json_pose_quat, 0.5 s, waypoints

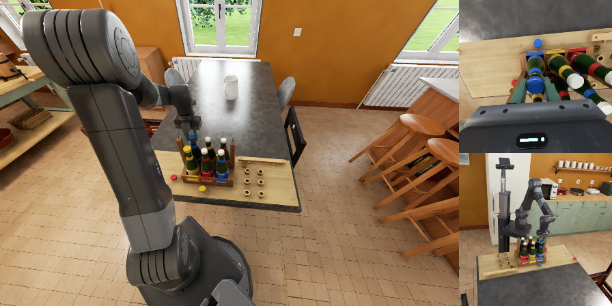R 391 -361 250, 1 -1 -100, -81 -58 0, 35. Base. Head -49 48. Camera -119 -60 764, 44 -50 -74, -75 -66 0
{"arm": {"position": [0.391, -0.361, 0.250], "rotation": [0.001, 0.889, -0.458, 0.004], "gripper": 0.035}, "base": [0.000, 0.000, 0.000], "head": [-0.853, 0.838]}

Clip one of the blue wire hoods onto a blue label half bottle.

{"arm": {"position": [0.391, -0.361, 0.253], "rotation": [0.002, 0.889, -0.458, 0.000], "gripper": 0.021}, "head": [-0.850, 0.837]}
